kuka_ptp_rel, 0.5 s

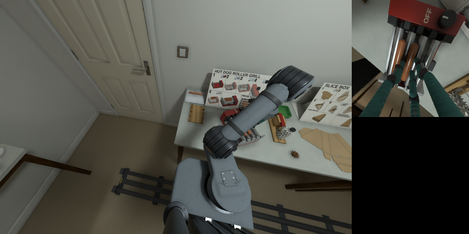R joints -17 62 44 93 -13 57 31, 486 -213 974, -5 10 -99, 100 -5 -6, 35. Torso joints 855. Base. Camera 8 183 1676, 53 11 -84, 20 -98 0

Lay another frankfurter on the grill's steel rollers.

PTP_REL {A1 0.82, A2 -1.19, A3 -2.37, A4 -0.41, A5 -1.16, A6 3.29, A7 -0.97}
GRIP(35.5)
